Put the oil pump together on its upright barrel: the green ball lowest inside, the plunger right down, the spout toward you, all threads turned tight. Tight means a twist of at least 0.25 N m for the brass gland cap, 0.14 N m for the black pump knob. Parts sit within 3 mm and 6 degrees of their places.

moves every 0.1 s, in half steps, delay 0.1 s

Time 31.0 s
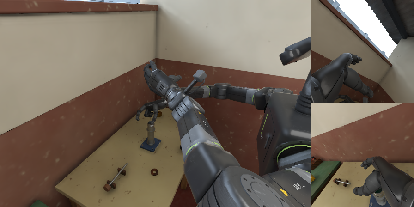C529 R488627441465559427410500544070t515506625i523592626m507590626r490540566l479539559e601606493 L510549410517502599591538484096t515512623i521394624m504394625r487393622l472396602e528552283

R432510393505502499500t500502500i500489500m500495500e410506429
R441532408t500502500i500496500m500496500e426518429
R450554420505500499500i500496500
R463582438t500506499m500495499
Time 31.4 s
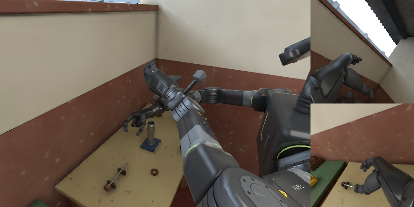C529 R473629419465561429410500544053t515513625i523581626m507580626r490540566l479539559e583608479 L510549410517502599591538484096t515512623i521394624m504394625r487393622l472396602e528552283

R471600452503502499500t500500499i500498500m500499500
R481616470503502499500t500500499i500499500
R487618478t500499500e490548452
R495596490503500499500m500501500
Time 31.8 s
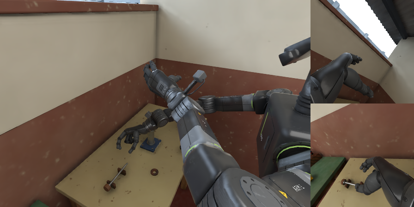C529 R467648409466563430410500544048t515515624i523579626m507577626r490540566l479539559e576617467 L510549410517502599591538484096t515512623i521394624m504394625r487393622l472396602e528552283

R499558495
R501528498
hold
hold
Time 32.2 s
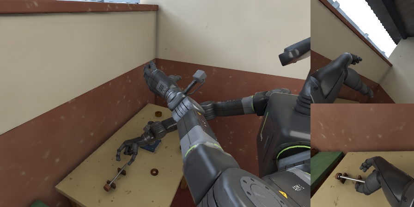C529 R465662407466564431410500544048t515516624i523579626m507578626r490540566l479539559e575622461 L510549410517502599591538484096t515512623i521394624m504394625r487393622l472396602e528552283

hold
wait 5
R502498504
R504498505
hold
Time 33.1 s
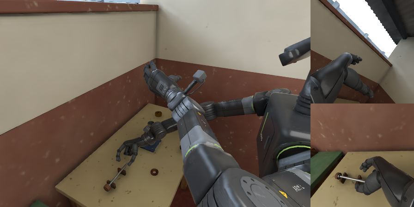C529 R465663407466564431410500544048t515516624i523579626m507578626r490540566l479539559e575622461 L510549410517502599591538484096t515512623i521394624m504394625r487393622l472396602e528552283

hold
hold
R502502501t500505500i500494500m500494500
R502510504
R505522508i500494500m500494500
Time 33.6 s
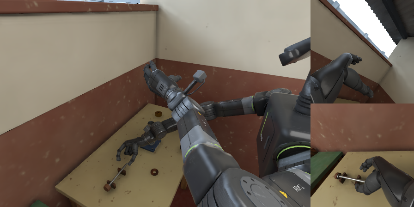C529 R466663407466564431410500544046t515516624i523577626m507577626r490540566l479539559e576622461 L510549410517502599591538484096t515512623i521394624m504394625r487393622l472396602e528552283

R505530510t500504500i500494500m500494500
R504530505i500494500m500494500
R501526498t500504500i500494500m500494500
R500518493t500504500i500493500m500494500
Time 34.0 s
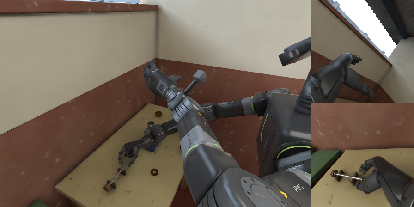C529 R466668409466564431410500544033t515521624i523570626m507570626r490540566l479539559e576624460 L510549410517502599591538484096t515512623i521394624m504394625r487393622l472396602e528552283

R499510495t500504500i500494500m500494500
R499502495t500504500i500493500m500494500
Rt500504500i500493500m500494500
Rt500505500i500493499m500494499
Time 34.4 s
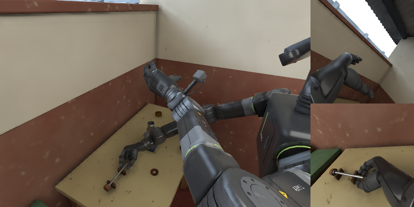C529 R465672407466564431410500544020t515526624i524561626m507561626r490540566l479539559e575625458 L510549410517502599591538484096t515512623i521394624m504394625r487393622l472396602e528552283

Rt500505500i500493499m500494499
Rt500505500i500494500m500494500
Rt500505500i500496500
Rt500502500i500498499m499500500
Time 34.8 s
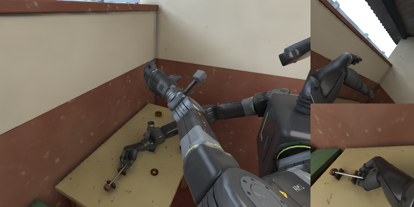C529 R465672407466564431410500544007t515532625i524554626m507554625r490540566l479539559e575625458 L510549410517502599591538484096t515512623i521394624m504394625r487393622l472396602e528552283

Rt500506498i499496498m499499499r500500499
Rt501511496i498494497m500497497r500500497l500500497
Rt501513496i498493497m500496497
Ri498492497r500500497
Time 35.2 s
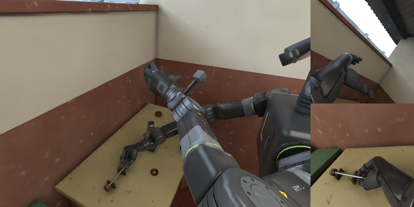C529 R465672407466564431410500544004t515534624i524553626m506552624r490540565l479539559e575625458 L510549410517502599591538484096t515512623i521394624m504394625r487393622l472396602e528552283

R503488499503500499500t502510497m500497499r500500497l501501498
R499472497507500497500t502508498i498493498m500498500l501501498
R495446490512500496500r500500497l501501498
R489424477517500492500r500500497l500500498e470450496
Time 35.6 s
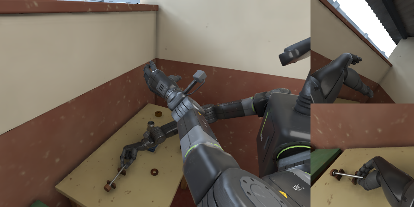C529 R465670407467566432410500544003t515534624i524553626m506551624r490540561l479540555e575624458 L510549410517502599591538484096t515512623i521394624m504394625r487393622l472396602e528552283

R482412461520500491500i498492497l500500498e459436482
R477416449520498491500t502509498m500498499r499501498l500500498e453436462
R475424440520498491500t502507498m500499499l500501498e452436445
R473428432517500492500t503507498e450424432
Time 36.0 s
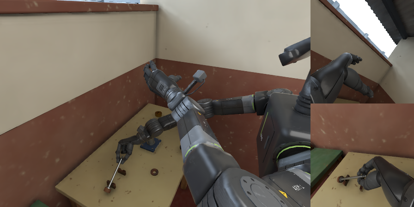C529 R461655401471575441410500544001t515535624i525553626m506550624r490540558l479540553e568614455 L510549410517502599591538484096t515512623i521394624m504394625r487393622l472396602e528552283

R473426437516500493500t503508498i497491497m500498500r500501499l500501499e457426429
R478418451512500496500t503509498e466432440
R496410484510494499500t502511497i497490497m500498500r500501499
R520406524510486506500t501512496i497489496r500502499
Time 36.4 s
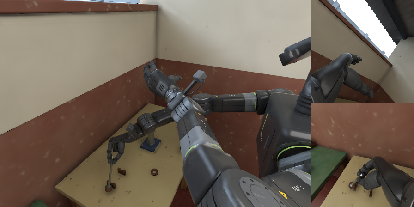C529 R456641389475583450410500544000t516536624i524553626m506548624r490541557l478541551e560600442 L510549410517502599591538484096t515512623i521394624m504394625r487393622l472396602e528552283

R543412564511476513500t501513496i497487495m500497499
R559420592510468518500e550474626
R568428604511464521500t500513496i497492497m499496498e561488626
R570432608513462522500
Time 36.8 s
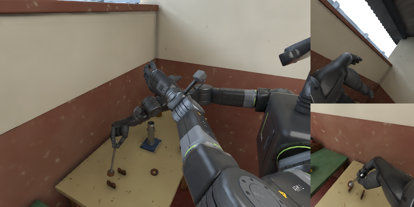C529 R462624398476585453405490530000t516537624i525550626m506548624r490543556l478541551e564593458 L510549410517502599591538484096t515512623i521394624m504394625r487393622l472396602e528552283

R570430608513460522500
R571432606513460522500t502511496i497490496m500499500
R571430606511460523500
R572432609511460523500
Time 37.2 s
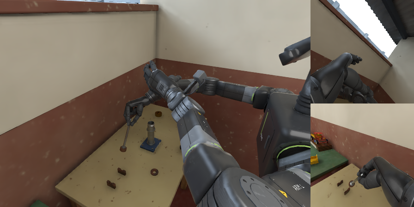C529 R475611420476586454403474504000t515538624i524551626m505545623r490543556l478541551e579591479 L510549410517502599591538484096t515512623i521394624m504394625r487393622l472396602e528552283

R571438611513460522500
R569452610513462522500
R564468602511464521500e556518534
R563488597510468518500e551520528
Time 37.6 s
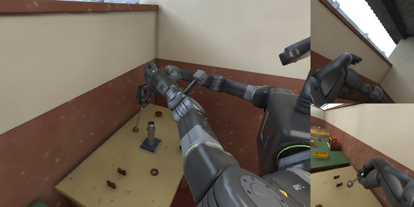C529 R489600441474586456411461476000t515539624i525550625m505545623r490543556l478541551e593593491 L510549410517502599591538484096t515512623i521394624m504394625r487393622l472396602e528552283

R553500582509472515500t501511496m500498499e540520519
R539506559505480510500
R523504535503488507500
hold
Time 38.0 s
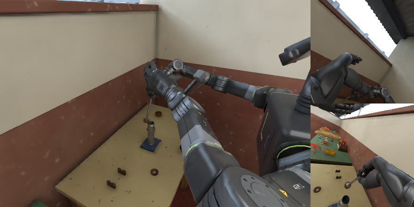C529 R499599457473586456422454458000t515539623i525550625m505546623r490543556l478541551e601596495 L510549410517502599591538484096t515512623i521394624m504394625r487393622l472396602e528552283

R503498502
R503498499
hold
hold
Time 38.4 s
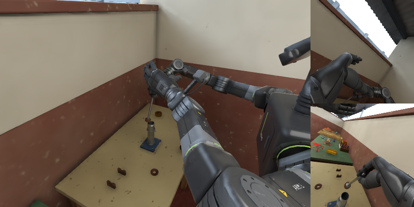C529 R500599459474586456423454456000t515539623i525550625m505546623r490543556l478541551e602597496 L510549410517502599591538484096t515512623i521394624m504394625r487393622l472396602e528552283

hold
hold
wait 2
R500498496
hold
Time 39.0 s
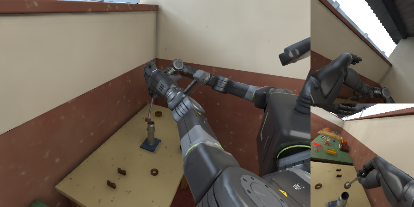C529 R500599459474586456423454456000t515539623i525550625m505546623r490543556l478541551e602597496 L510549410517502599591538484096t515512623i521394624m504394625r487393622l472396602e528552283

hold
hold
R505502503
R509508508
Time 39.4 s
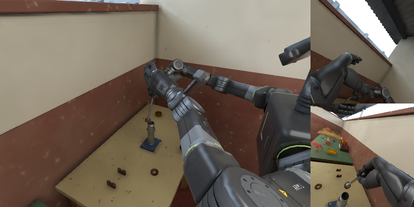C529 R500600459474586456423454456000t515539623i525550625m505546623r490543556l478541551e602597496 L510549410517502599591538484096t515512623i521394624m504394625r487393622l472396602e528552283

R513516513
R516520517
R516520519
R516516519
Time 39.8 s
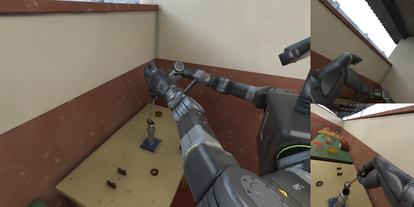C529 R502603462474586456423454456000t515539623i525550625m505546623r490543556l478541551e604599496 L510549410517502599591538484096t515512623i521394624m504394625r487393622l472396602e528552283

R515508518
R514502516
R510504511
R507506507
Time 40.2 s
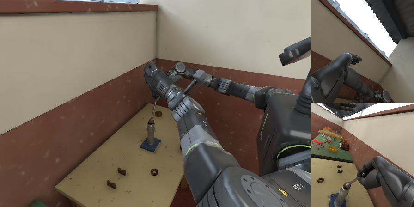C529 R505606466474586456423454456000t515539623i525550625m505546623r490543556l478541551e607600497 L510549410517502599591538484096t515512623i521394624m504394625r487393622l472396602e528552283

R503510502
R501510498
hold
R501502498
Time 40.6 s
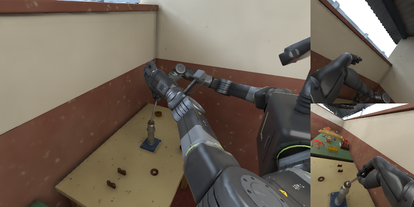C529 R505608466474586456423454456000t515539623i525550625m505546623r490543556l478541551e608602497 L510549410517502599591538484096t515512623i521394624m504394625r487393622l472396602e528552283

R501498498
hold
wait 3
R497496489505500499500
R489494479512500496500
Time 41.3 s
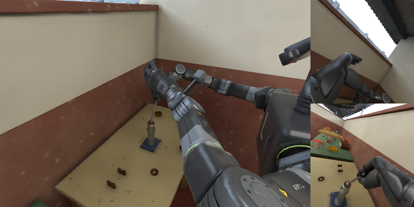C529 R505608466474586456423454456000t515539623i525550625m505546623r490543556l478541551e608602497 L510549410517502599591538484096t515512623i521394624m504394625r487393622l472396602e528552283

R483494466517500492500
R477498458523500489500e464462490
R472516450530500481500
R471536452538500476500
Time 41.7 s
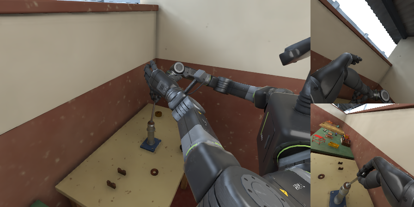C529 R502607461478591465421462451000t515539623i525550625m505546623r490543556l478541551e603597496 L511549410517502599591538484096t515512623i521394624m504394625r487393622l472396602e528552283

R477564460536500475500
R485566475533500480500
R493574484528500482500
R497568489523500486500
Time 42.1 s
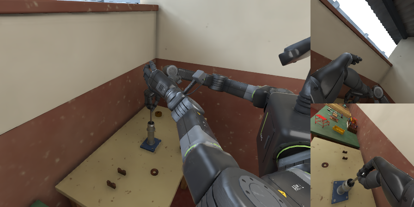C529 R497619455493599489417488445000t515540623i525550625m505546623r490543556l478541551e593592491 L510549410517502599591538484096t515512623i521394624m504394625r487393622l472396602e528552283

R500552493514500492500
R500532496507500497500
R501514498
hold
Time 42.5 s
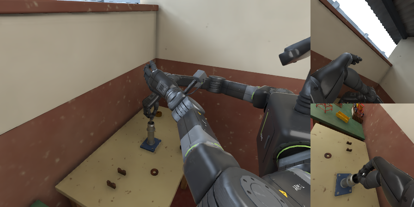C529 R497630454500600500417500444000t515540623i524548625m506546624r490543556l478541551e590594488 L510549410517502599591538484096t515512623i521394624m504394625r487393622l472396602e528552283

hold
Rt501508497i498495498m500498499
Rt500496501i501507502m501510502r500499502l500499501
Rt500473503i503527504m501529504r500499504l501499503
Rt500459502i500544501m501546502r500497507l501498507
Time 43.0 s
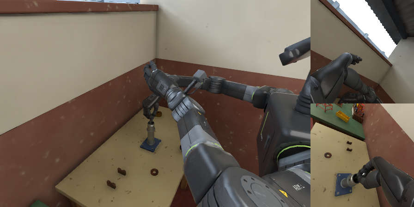C529 R497630453500600500417500444000t515540623i525550625m506548624r490543556l478541551e590594488 L510549410517502599591538484096t515512623i521394624m504394625r487393622l472396602e528552283

Rt500462500m500539500r500498507l500499505
R501494498i497524496m500526497
R503480499m500510499l500500502e499484502
R504464500500502500500i499504499m500503500r500500502
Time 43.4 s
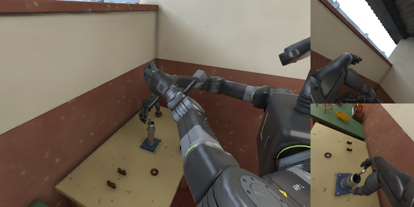C529 R497630453500600500417500444080t515499625i525593626m506595626r490540564l478539557e590594488 L510549410517502599591538484096t515512623i521394624m504394625r487393622l472396602e528552283

R510444503499508502500
R519436507495516501500l500500501
R540464515488534504500
R559504522482552506500
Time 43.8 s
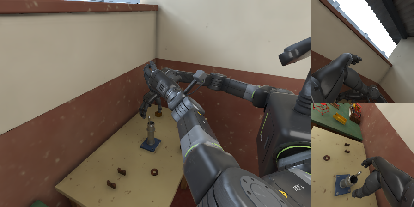C529 R498621454499600498414499449087t515496624i524597625m506598626r490540566l479539559e591589490 L510549410517502599591538484096t515512623i521394624m504394625r487393622l472396602e528552283

R570532527478562505500
R570538527478564505500
R572542525478566505500
R572540525478566505500
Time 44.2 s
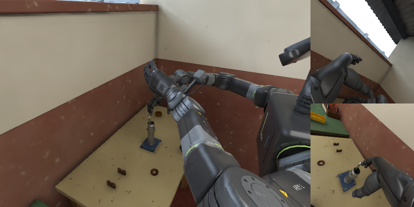C529 R510625458492599487401491486087t515496624i524597625m506598626r490540566l478539559e609592499 L511549410517502599591538484096t515512623i521394624m504394625r487393622l472396602e528552283

R572540525477566507500e587514518
R570538524477566507500
R571540522477566507500
R571540522477566507500
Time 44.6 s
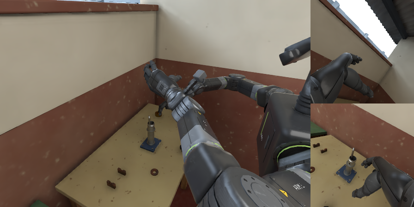C529 R522632463481596479404487527087t515496624i524597625m506598626r490540566l478539559e627596503 L510549410517502599591538484096t515512623i521394624m504394625r487393622l472396602e528552283

R571540522480564509500
R572542520484566511500
R572542520486566515500
R570540519489564519500
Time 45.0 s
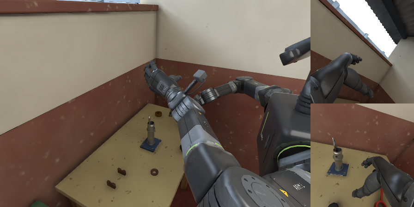C529 R536640467465591477427489567087t515496624i524597625m506598626r490540566l478539559e639600503 L511549410517502599591538484096t515512623i521394624m504394625r487393622l472396602e528552283

R570540519492566521500
R571542518492566521500e510532492
R570542517492566521500e499536490
R567542517494566522500e493544489
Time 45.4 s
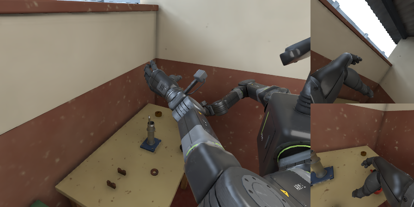C529 R551649473444582493471488595087t515496624i524597625m506598626r490540566l478539559e645605502 L511549410517502599591538484096t515512623i521394624m504394625r487393622l472396602e528552283

R568544516494566522500
R568546516493566519500
R565542516493564519500e504574470
R559540515493560519500e521586459
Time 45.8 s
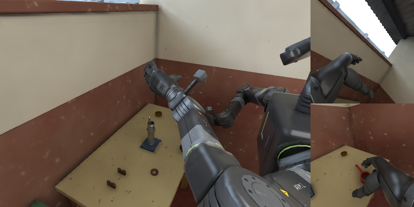C529 R564657477434573517516492598087t515496624i524597625m506598626r490540566l478539559e645615499 L511549410517502599591538484096t515512623i521394624m504394625r487393622l472396602e528552283

R546534509493548515500e538594446
R531522507497532510500e548588436
R517512506498518503500e537562450
Re517528475
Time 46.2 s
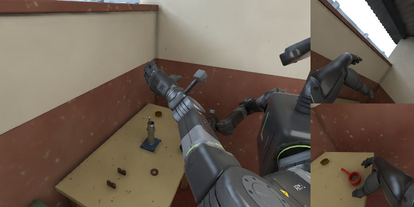C529 R574663480435567535548500588087t515496624i524597625m506598626r490540566l478539559e651632489 L511549410517502599591538484096t515512623i521394624m504394625r487393622l472396602e528552283

hold
hold
hold
hold
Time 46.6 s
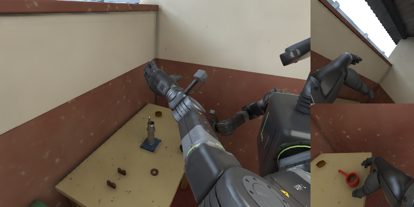C529 R575664481436567537551500586087t515496624i524597625m506598626r490540566l478539559e654635486 L511549410517502599591538484096t515512623i521394624m504394625r487393622l472396602e528552283

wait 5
R492506505t500505500i500495500m500496500
R486512508e500514488
R475524515t500505500i500495500m500496500e499524478
R466532517t500505500i500495500m500495500e498532473
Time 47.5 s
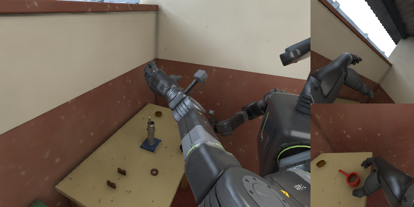C529 R573665482436567537551500586079t515500624i524593625m506595626r490540566l478539559e654636486 L511549410517502599591538484096t515512623i521394624m504394625r487393622l472396602e528552283

R464536520t499505500i500495500m500495500e494532471
R468532518t499505500i500495500m500495500e494532471
R476524513t500505500i500495500m500495500e497526475
R485516509t500504500i500495500m500495500e497518482
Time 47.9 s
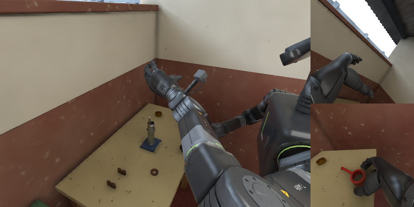C529 R567671485436567537551500586069t515505624i524588625m506590626r490540566l478539559e653642480 L511549410517502599591538484096t515512623i521394624m504394625r487393622l472396602e528552283

R492506505t500504500i500495500m500495500e499508490
Rt500504500i500495500m500495500
R498502499500500500500t500504500i500495500m500495500
Rt500504500i500495500m500495500
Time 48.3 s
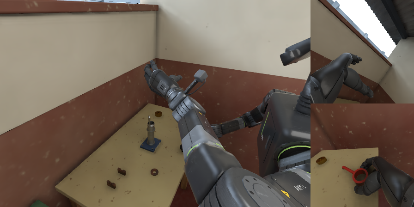C529 R565674487436567538551500586057t515510624i524581625m507584625r490540566l478539559e653645478 L511549410517502599591538484096t515512623i521394624m504394625r487393622l472396602e528552283

Rt500504500i500495500m499495500
Rt500504500i500499500m499495500
Rt500499500i500501500m499495500
Rm499495500
Rm499495500
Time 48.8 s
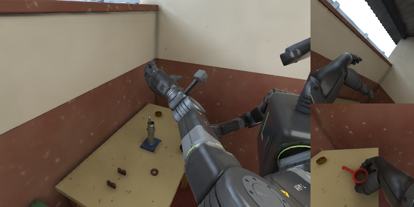C529 R564674487436567538551500586051t515513625i524578626m507580625r490540566l478539559e653645478 L511549410517502599591538484096t515512623i521394624m504394625r487393622l472396602e528552283

Rt500505500i500498500m499498500
Rt501514498i499494499m499494498r500500498l501500498
Rt501521496i499490498m499490497r500500497
Rt502521496i499489498m499489497r500500497l501500497
R501492498t502521496i499488498m499487497r500500497
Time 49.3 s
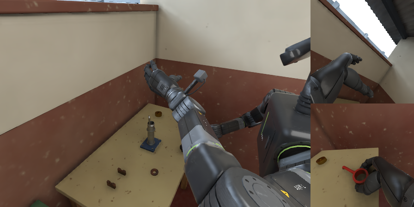C529 R564674487436567538551500586048t515515624i523577625m507578625r490540565l479539558e653645478 L511549410517502599591538484096t515512623i521394624m504394625r487393622l472396602e528552283

R499476497r500500497l500500498e503506490
R489454495500490500500r500500497l500500498e509510485
R474434489500472500500t501522496r500500497l500501498e511500497
R459422482502454501500
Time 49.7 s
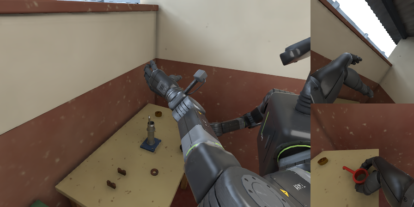C529 R564670486435567536549500587047t515515624i523577625m506577625r490540561l479539555e653646476 L511549410517502599591538484096t515512623i521394624m504394625r487393622l472396602e528552283

R445422478501442503500r500501497l500501498
R437428476499436502500
R433430476499432502500e501428559
R431430474500430500500r499501499l500501498e499422560
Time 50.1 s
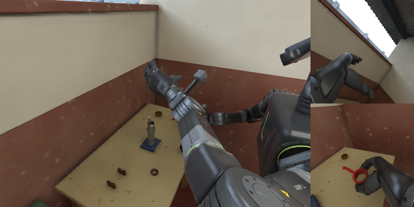C529 R553656481426567511515500599047t515515624i523576625m506577625r490541558l479541553e655639483 L511549410517502599591538484096t515512623i521394624m504394625r487393622l472396602e528552283

R431428474500430500500e493422554
R431428474499432502500e485428544
R430428473499430502500r500501499
R428428475497430501500
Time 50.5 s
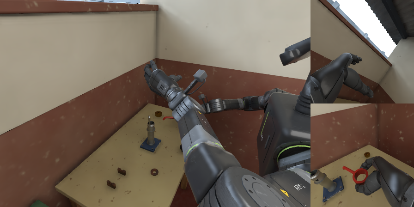C529 R540642475430567476468500595047t515515624i523576625m506577625r490541557l478542551e652625493 L511549410517502599591538484096t515512623i521394624m504394625r487393622l472396602e528552283

R428428475497430501500
R428428475499432502500
R424426475499432502500
R422430474499432502500
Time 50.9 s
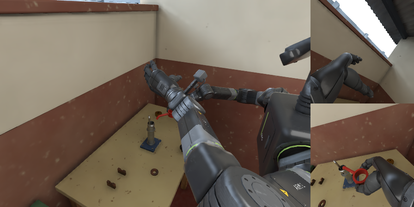C529 R526629468449567446428501569047t515515624i523576625m506577625r490542556l478542551e642616499 L511549410517502599591538484096t515512623i521394624m504394625r487393622l472396602e528552283

R420438470497432501500
R419456464497432501500
R412474460499432502500
R413498459501436503500
